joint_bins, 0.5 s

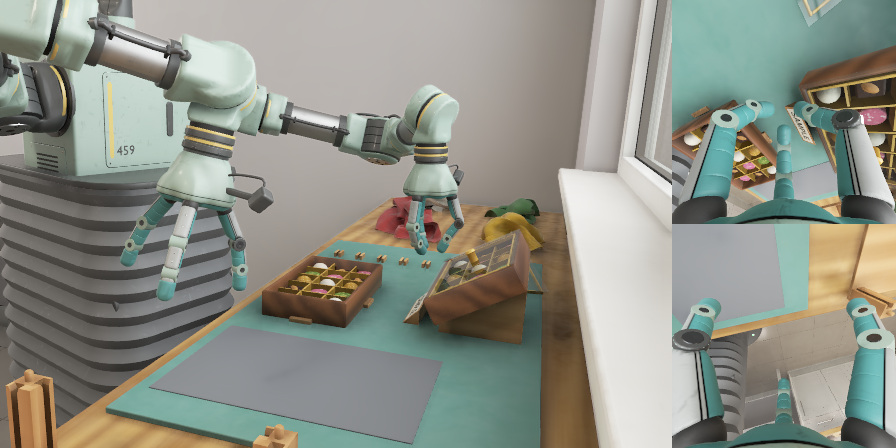R joints 112 34 -114 107 -111 107 -37, 459 -215 151, -8 -23 -97, -32 -92 24, 142, tips 0 -82 147, 71 41 147, -71 41 147. L joints 70 47 -59 98 124 -133 -63, 526 296 106, 6 0 -100, 92 40 6, 27, tips 0 21 146, 18 -11 146, -18 -11 147. Torso joints 320. Base. Camera 1036 -675 384, -58 78 -22, 80 60 4

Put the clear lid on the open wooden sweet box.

128 128 128 128 128 128 128 255 128 128 128 128 128 128 128 128 128 131 138 142 52 112 133 97 48 128 128 128 128 128 128 128 128 128 128 128 128 128
